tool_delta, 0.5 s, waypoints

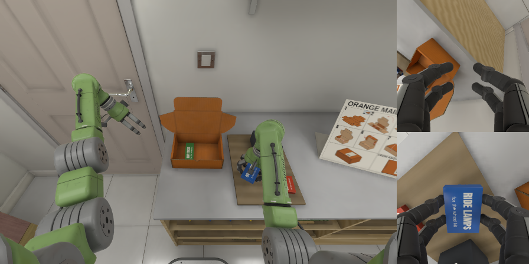R 224 645 349, 0 100 0, -84 0 54, 51, tips 19 -33 147, 18 34 147, -18 33 146, -18 -34 146. L -274 563 528, 50 86 0, -61 36 71, 30, tips 19 23 146, 18 -23 147, -18 -24 147, -18 23 147. Base. Head 0 48. Camera 1574, 0 75 67, 100 0 0

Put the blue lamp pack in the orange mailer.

R478568462500500540485t500510498i500486497m500486497r500513497 L500501500500502499501t500500500i500500500m500500500r500500500 B500500500 E499500
